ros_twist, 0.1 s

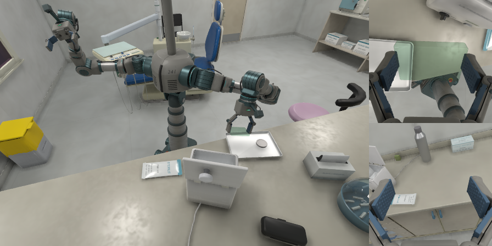R 450 -241 539, 69 67 -27, 65 -74 -17, 96. L 273 502 233, 32 1 -95, 58 -80 19, 84. Base. Camera 851 576 773, -64 -38 -67, -49 87 -3

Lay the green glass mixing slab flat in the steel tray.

right_twist: {linear: {x: 0.000, y: 0.000, z: 0.000}, angular: {x: 0.00, y: 0.00, z: 0.00}}
right_gripper: {position: 0.096}
left_twist: {linear: {x: -0.206, y: 0.040, z: -0.089}, angular: {x: 0.11, y: 0.15, z: -0.10}}
left_gripper: {position: 0.074}
cmd_vel: {linear: {x: 0.000, y: 0.000}, angular: {z: 0.00}}
